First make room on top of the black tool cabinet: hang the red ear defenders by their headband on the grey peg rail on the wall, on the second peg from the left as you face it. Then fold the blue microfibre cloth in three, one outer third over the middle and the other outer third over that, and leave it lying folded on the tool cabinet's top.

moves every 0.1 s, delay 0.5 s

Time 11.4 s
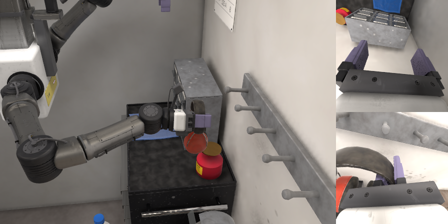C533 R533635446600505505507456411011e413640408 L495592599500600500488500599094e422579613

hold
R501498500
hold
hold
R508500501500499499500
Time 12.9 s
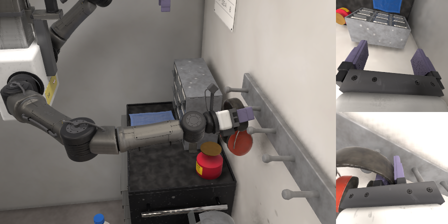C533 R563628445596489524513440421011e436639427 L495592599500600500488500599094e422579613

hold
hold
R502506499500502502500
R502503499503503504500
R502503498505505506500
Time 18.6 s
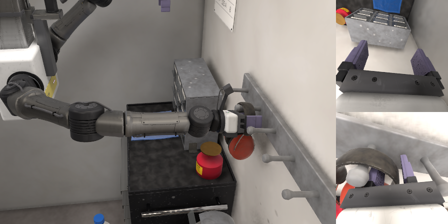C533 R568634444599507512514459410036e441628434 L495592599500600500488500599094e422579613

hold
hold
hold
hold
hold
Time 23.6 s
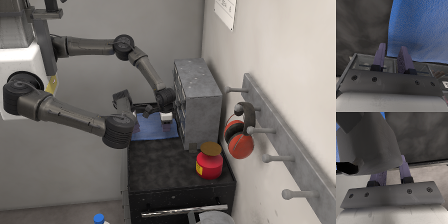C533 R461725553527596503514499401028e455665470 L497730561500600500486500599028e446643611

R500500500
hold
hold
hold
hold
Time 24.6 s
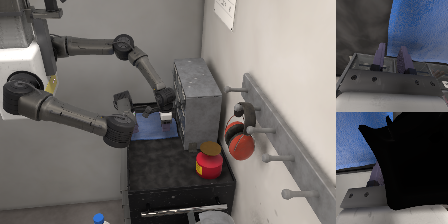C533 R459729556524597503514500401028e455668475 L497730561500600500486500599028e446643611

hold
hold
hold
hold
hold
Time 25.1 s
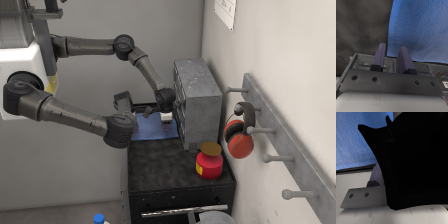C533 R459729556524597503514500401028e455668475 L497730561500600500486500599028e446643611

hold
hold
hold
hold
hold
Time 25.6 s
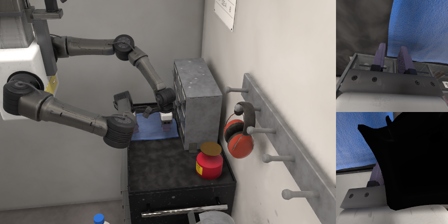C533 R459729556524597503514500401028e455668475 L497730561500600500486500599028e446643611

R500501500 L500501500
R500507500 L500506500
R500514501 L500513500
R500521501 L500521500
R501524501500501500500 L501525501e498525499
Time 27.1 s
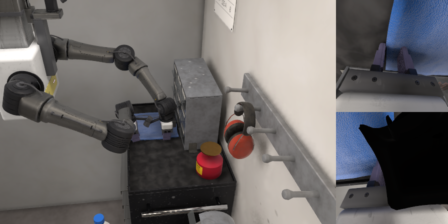C533 R460742557524597504513500401028e453675477 L497743561500600500487500599028e445655609

L498504500499500500505
L498504499499500500509
R499504499499500500497
R499504499499500500490
R499504499499500500490
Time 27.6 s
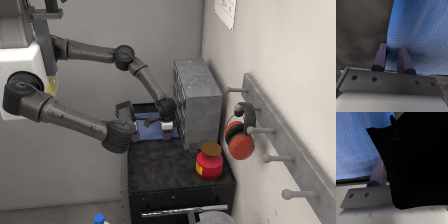C533 R460742557524597504513501401028e453676477 L497743561500600501487499599021e445655608

R499504499499500500490
R499504499499500499505 L498504501
R499504498499500499509
hold
hold
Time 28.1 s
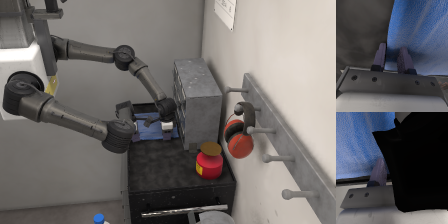C533 R460742557523597504513501401028e453676477 L497743561500600500487500599027e445655608

R499504499499500500490 L498504501500500500490
R498504500499500500490 L498504501500500500490
R499504498499500500491 L498504501499500500490
R499504497499500500493
L498504499499500500490
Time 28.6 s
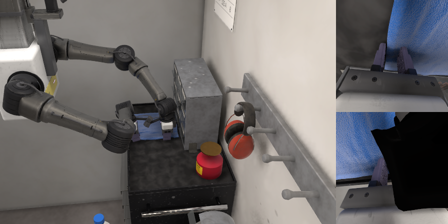C533 R460742557524597504513501401028e453675477 L497743561500600500487500599027e445655608

L498504498500500500491
R498504498499500500497 L498504498500500500491
R498504498 L498504499499500501495
hold
hold
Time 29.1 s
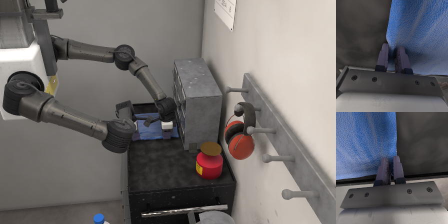C533 R460742558524597504513501401005e453675477 L497743562500600500487500599018e445655609

hold
R498505498499500500508
hold
hold
L498504500500500500507
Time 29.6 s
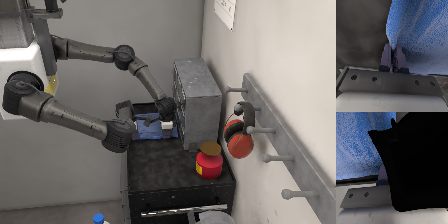C533 R460742558524597504513501401003e453675477 L498743561500600500487500599006e445655609

hold
hold
hold
hold
R499498492 L498498493
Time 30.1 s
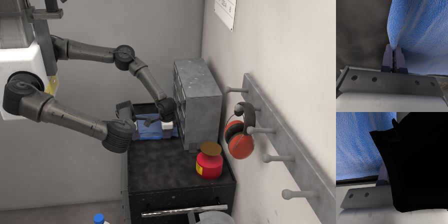C533 R460742558524597504513500401004e453675477 L498743561500600500487500599004e445655609

R500493484 L499493486500501500500
R502492472500501500500 L502492472
R504494465 L505493464
R504495465 L504495464
R503494473 L502494472
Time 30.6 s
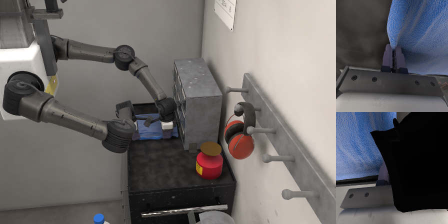C533 R460742557524597503513500401004e453675476 L497743561500600500486500599004e445655608

R501487495 L500487494
R499480515 L499480515
R498479528 L499480529
R497485530 L497485531
R496493530 L496493529
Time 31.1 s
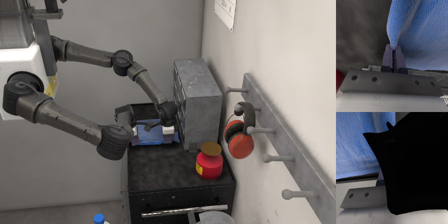C533 R461738541524597503512500401004e451671461 L499739545500600500487500599004e444657594

R496499530 L496499530500501500500
R497506528 L497506529e500497522
R497512523 L497512524e499500516
R498517515 L498516515
R498517509 L499517510
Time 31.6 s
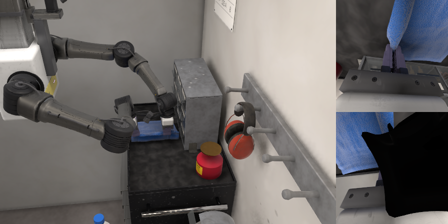C533 R460730553524597503512500401004e454668472 L498731557500600500487500599004e446648608

R499511504 L500512504
hold
hold
hold
hold
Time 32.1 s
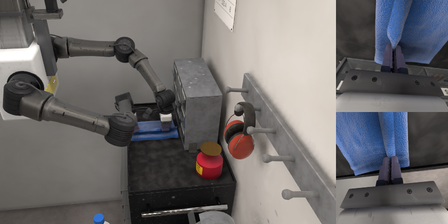C533 R459736564524597503512500401004e454673483 L496737568500600500488500599004e445649616

R500501500500500500524 L500500500500500500524
hold
R500500500
hold
hold
hold
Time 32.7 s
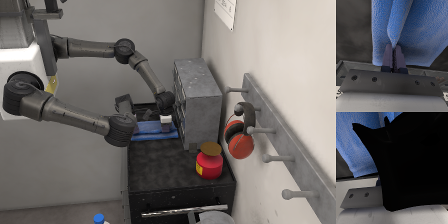C533 R459737564524597503512500401004e454673483 L496738568500600500488500599004e445650616

hold
hold
hold
R499499507 L499499507
R499498515 L498497515
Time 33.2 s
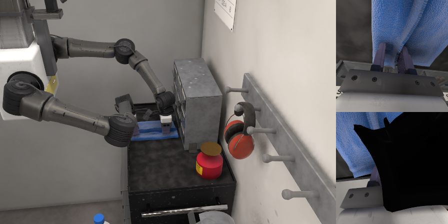C533 R459737564524597503512500401028e454673483 L496738568500600500488500599028e445650616

R498496524 L498496524
R497495528 L497495529
R496493531 L496493532
R496492534 L496492535
R496490535 L497490536
R496490534 L496490535
R497491526 L497492527
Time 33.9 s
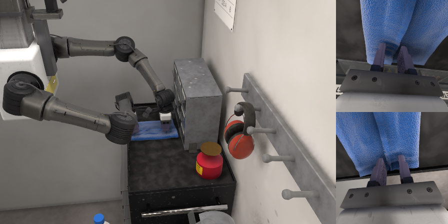C533 R458736571524597503512500401028e454673491 L495737575500600500488500599028e444647624

R498494518 L498495518
L499498508
R500500502
hold
hold
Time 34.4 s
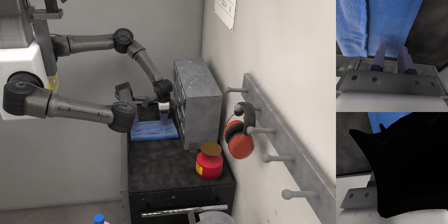C533 R456732587524597503512500401028e453672505 L493733591500600500488500599028e441643636

hold
hold
R500509497500499500500 L500509498500499500500
R500518494500498500500 L500518496500498500500
R500523492500498500500 L499523495500497500500
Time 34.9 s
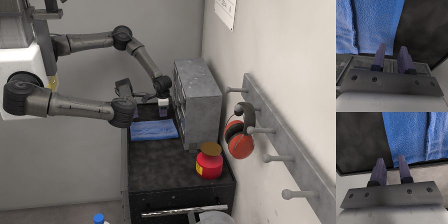C533 R456730592524597503512500401028e453671510 L493731596500600500488500599028e440642640

R501521494500498500500 L500522496
R501519497 L501519499500499500500
R500515499e496511499 L501515500
R500508500 L499508500
hold
L499503500
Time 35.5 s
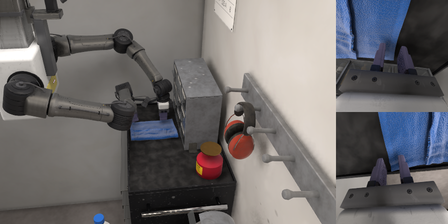C533 R456737589524597504515500401028e452675508 L493738594500600500485500599028e441648637

hold
R500502500500500500490 L499502500500500500490
R500502500500500500490 L499502500500500500490
R500502500500500500490 L499502500500500501490
L499502500501500501490
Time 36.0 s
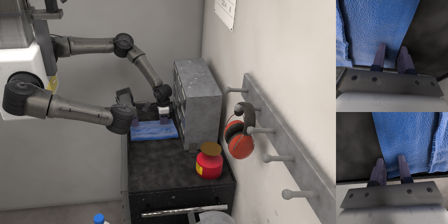C533 R456742589524597504516500401028e451678508 L493743594500600500485500599028e441650637

L499502501501500500491
R499502499500500499490 L499502501501500500491
R499502499500500499491 L498502501500500500493
R499502499500501500491
R499502499500501500491
R499502499500500500500 L499502501
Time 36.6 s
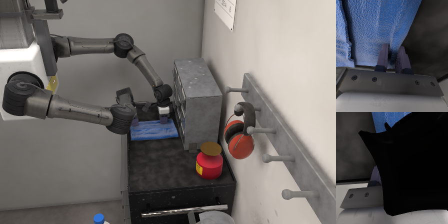C533 R456742589523597504516500401018e451678508 L493743594500600500485500599017e441650636

R499502500500500500495
hold
L499502501501500501497
hold
R499502499500500500497
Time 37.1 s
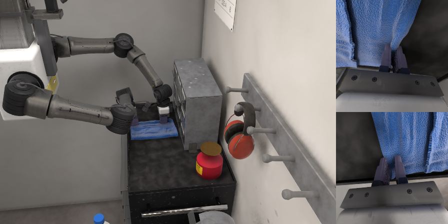C533 R456742589524597504515500401008e451678508 L493743594501600499485501599005e441650637

L498502500500500500500
hold
L499502501500500500507
R500501499 L499501500
R500495498500500500509 L499495498
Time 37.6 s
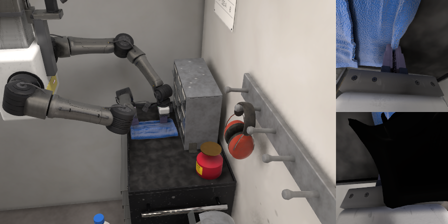C533 R456742589524597504516500401003e451678508 L493743594500600500485500599004e441650636

R500486494 L500486495
R501478489 L502478489
R503474483 L503474483
R504478477500500501507 L503477477
R504483473 L504483473
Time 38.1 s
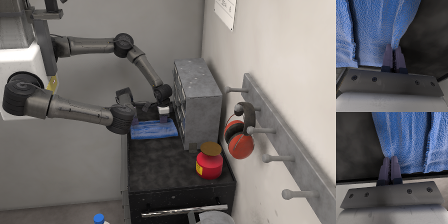C533 R456741589524597504516500401003e451677507 L493742594500600500484500599004e441650637

R504489472 L504490472
R504494472 L504494471
R504499472 L504498472
R504503473 L504502473
R503507477 L503507477
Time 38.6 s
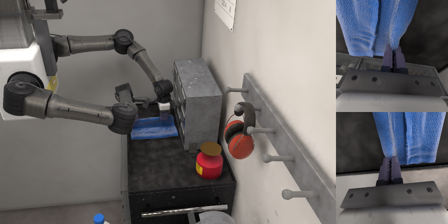C533 R457730579524597504516501401004e455671497 L494731585500600500485500599004e442644632

R503510481 L502511481
R502514486 L502513486
R502515491 L502514491
R501510496 L501510496e501506491
hold
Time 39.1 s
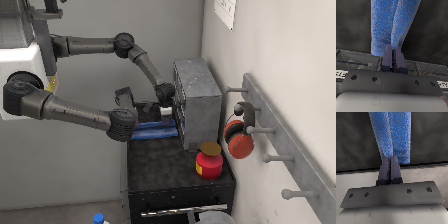C533 R460730565523597504516501401004e456669483 L497731570500600500484500599004e445646621

R500500500
hold
hold
hold
R500500500500500500524 L500500500500500500524
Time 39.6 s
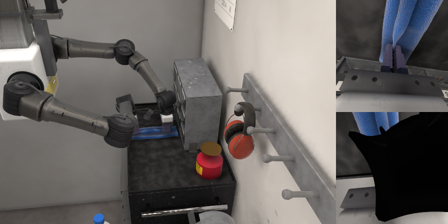C533 R460735561523597504516500401004e455671479 L497736566500600500484500599004e445650615

hold
R500500500
hold
hold
hold
hold
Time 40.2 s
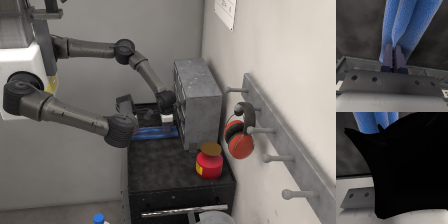C533 R460735561523597504516500401004e455671479 L497736566500600500484500599004e445650615

hold
R501499496 L500499495
R501498488 L501498488
R502497478 L502497478
R503495471 L503495470
R504489468500500500540 L503489467500500500540
R504482469500500500540 L503482469500500500540
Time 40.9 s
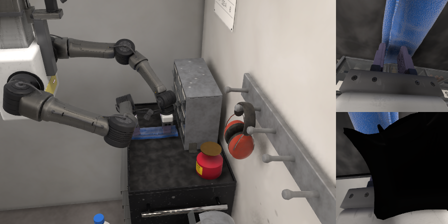C533 R460735561523597504516500401028e455671479 L497736566500600500484500599028e445650615

R503472473500500500540 L503471473500500500540
R502461477500500500540 L501461477500500500540
R503455480 L500455480500500500534
R503456483 L500456483
R501463487 L500463487
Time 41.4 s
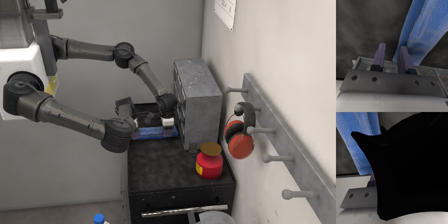C533 R462731547524597504516500401028e453666465 L499732553500600500485500599028e446650603

R501473491 L499473491
R501485495 L499485494
R500494498 L500494497
hold
L500500501
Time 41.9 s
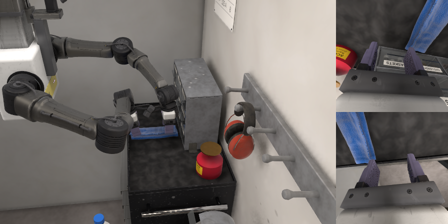C533 R463713537524597505516501401066e452655454 L499714543500600500485500599062e446641599

hold
hold
hold
hold
hold
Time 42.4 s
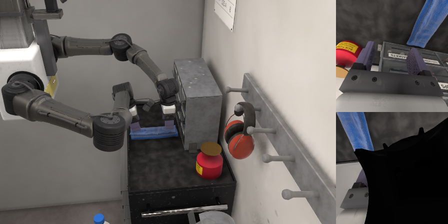C533 R463705534524597504516501401070e451651451 L499706540500600500485500599069e446637597

hold
hold
hold
hold
hold
